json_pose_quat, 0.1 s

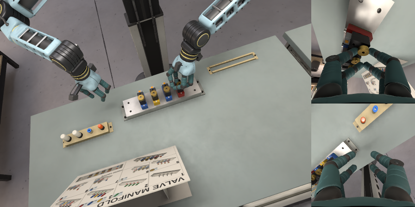R 413 -300 170, 0 0 -100, -61 -79 0, 33, tips 18 -24 131, 19 25 131, -19 25 131, -19 -24 131. L 461 2 119, 17 -39 -90, 92 39 1, 20, tips 18 18 130, 19 -18 131, -19 -6 126, -19 8 127. Base. Camera 834 -110 763, -45 1 -89, 29 95 -14
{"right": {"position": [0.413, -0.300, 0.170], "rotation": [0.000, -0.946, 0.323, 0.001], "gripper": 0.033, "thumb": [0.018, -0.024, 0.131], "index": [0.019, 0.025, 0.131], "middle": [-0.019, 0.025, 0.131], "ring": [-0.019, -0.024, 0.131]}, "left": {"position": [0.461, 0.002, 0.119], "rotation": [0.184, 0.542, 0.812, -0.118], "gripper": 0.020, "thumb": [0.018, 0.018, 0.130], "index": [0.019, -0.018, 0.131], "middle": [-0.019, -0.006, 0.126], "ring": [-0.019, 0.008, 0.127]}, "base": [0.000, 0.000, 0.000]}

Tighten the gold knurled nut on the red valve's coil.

{"right": {"index": [0.019, 0.024, 0.131]}, "left": {"position": [0.452, 0.000, 0.119], "rotation": [0.141, 0.760, 0.611, -0.171], "gripper": 0.005, "thumb": [0.018, 0.008, 0.128], "index": [0.019, -0.003, 0.126], "middle": [-0.019, -0.004, 0.126], "ring": [-0.019, 0.005, 0.126]}}
